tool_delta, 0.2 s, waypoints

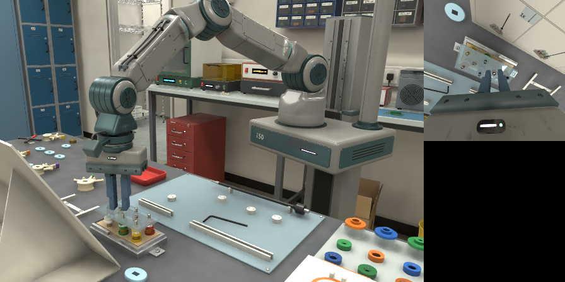R -185 318 649, 0 100 0, -99 0 11, 15. Camera 385, 0 27 96, 100 -2 0

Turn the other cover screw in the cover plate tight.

R499500501500500446500
